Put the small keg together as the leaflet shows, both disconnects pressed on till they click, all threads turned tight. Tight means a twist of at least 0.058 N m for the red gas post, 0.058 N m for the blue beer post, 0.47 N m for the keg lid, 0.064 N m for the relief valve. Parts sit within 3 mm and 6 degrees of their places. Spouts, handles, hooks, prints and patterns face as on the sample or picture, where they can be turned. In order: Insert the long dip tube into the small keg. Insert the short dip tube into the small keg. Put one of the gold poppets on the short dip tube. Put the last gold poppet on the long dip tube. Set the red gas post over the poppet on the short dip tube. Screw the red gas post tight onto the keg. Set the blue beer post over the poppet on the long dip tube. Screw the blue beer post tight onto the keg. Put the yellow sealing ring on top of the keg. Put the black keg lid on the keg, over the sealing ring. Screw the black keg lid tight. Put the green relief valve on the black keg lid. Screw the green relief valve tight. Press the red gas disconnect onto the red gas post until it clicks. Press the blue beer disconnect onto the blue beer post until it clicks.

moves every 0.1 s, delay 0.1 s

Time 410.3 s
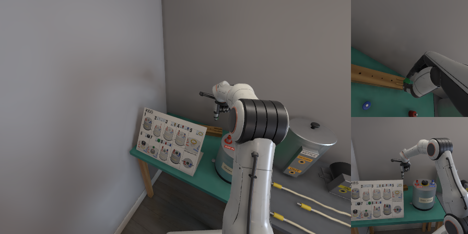C538 R570646437499600502555499584008t522546676i523586678m509564589r486561580l469559573e543552308

R511476452499510500500
R512480450499510500500
R512482449498509500500
R512483449498509500500
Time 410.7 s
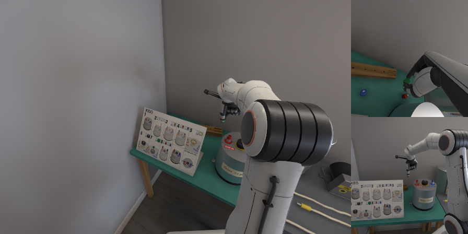C538 R575637416499600502566499575008t522546676i523586678m509564589r486561580l469559572e542543289

R512483449498510499500
R513483448498510499500
R513483449498510500500
R512484450498510500500t502511497
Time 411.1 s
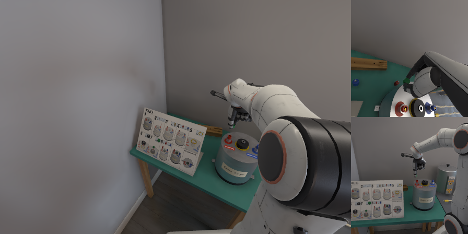C538 R581630395500600503576498564008t522546676i523586678m509564589r486561580l469559572e539539271

R512485451498509500500
R511486454498509500500
R508494465498507500500
R505508479498504500500
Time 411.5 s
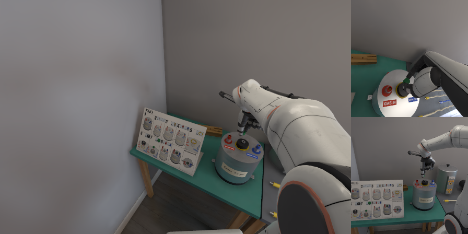C538 R585624376500600502584499555008t522546676i523586678m509564589r486561580l469559572e535538255

R503514491
hold
R500501499
R500500499
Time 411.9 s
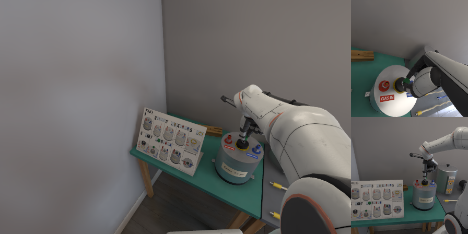C538 R585628374500600501585500553008t522546676i523586678m509564589r486561580l469559572e535538255

hold
hold
hold
R500500500
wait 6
R500500500
R501502499
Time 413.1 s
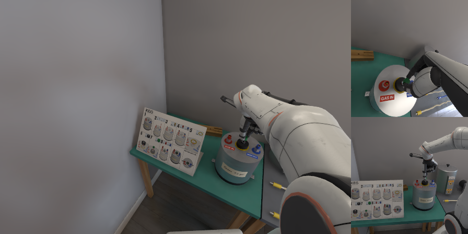C538 R585628374500600501585500553008t522546676i523586678m509564589r486561580l469559572e535538255

R501503499
R500504499
R500505500
R500506500
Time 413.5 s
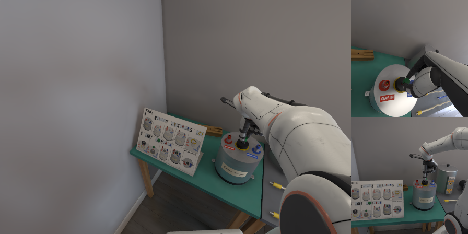C538 R586630374500600501585500553008t522546676i523586678m509564589r486561580l469559572e535538256

R500505499
R500504499
R500503500
hold
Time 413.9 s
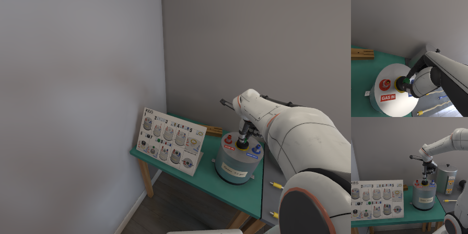C538 R586632374500600501584500553009t522545676i523585678m509564589r486561580l469559572e535538256

hold
R500500500
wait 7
Rt502508499i501492498
Rt500502499i500498499
R500500500t500499500i500501500
Rt500499500i500501500
Rt500498500i500502500r501500500l499500500
Rt500498500i499502500
Rt500494500i499508500m500500503r500499502l500499502
Rt500491500i499510500m500499507l501497504
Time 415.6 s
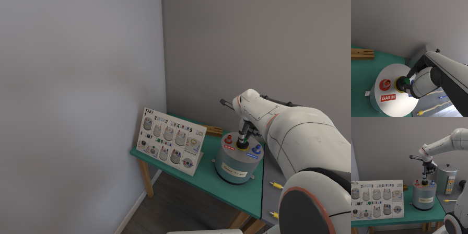C538 R586632374500600501585500553014t522542676i522589678m509564589r487561580l468559572e535538256

Rt500494500m500496508r499497508l502498508
Rm499499509r499498506l501500506
Rm499501506l501499504
Rm500502505r500500503l500500502
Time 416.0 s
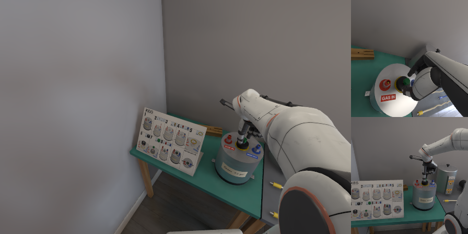C538 R586632374500600501585500553024t522535676i521598678m509561599r486558587l469557580e535538256

R499499499m500500503r500500503l500500502
R496500496m500500503r500500503l501500502
R492500493m500500503r500500503l501500502
R490500492r500500503
